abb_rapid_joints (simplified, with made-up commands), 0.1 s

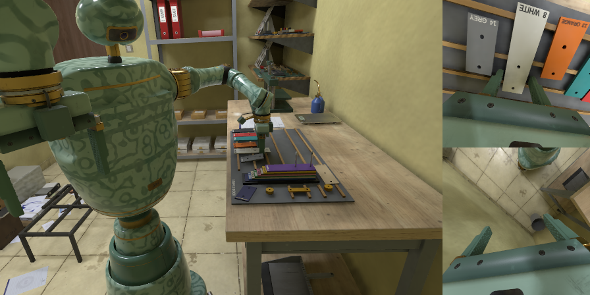R joints 135 67 -100 113 164 -136 99, 386 -334 283, 0 0 -100, 0 100 0, 110. L joints 97 94 -105 125 108 -93 92, 320 432 27, -1 1 -100, -54 84 1, 54. Torso joints 333. Base. Camera 753 -461 463, -53 75 -40, 82 56 -5
T_ROB_R: MoveAbsJ [134.8,67.4,-100.4,113.3,164.2,-135.8,99.0], v10, fine, tool0;
T_ROB_R: g_MoveTo 110.0;
T_ROB_L: MoveAbsJ [96.6,94.1,-105.5,125.2,108.5,-92.8,92.4], v10, fine, tool0;
T_ROB_L: g_MoveTo 54.1;
Set_torso [333.3];
Set_base [0.0,0.0,0.0];

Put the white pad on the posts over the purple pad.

T_ROB_L: MoveAbsJ [96.7,94.1,-105.4,125.1,108.7,-93.0,92.4], v10, fine, tool0;
T_ROB_L: g_MoveTo 35.1;
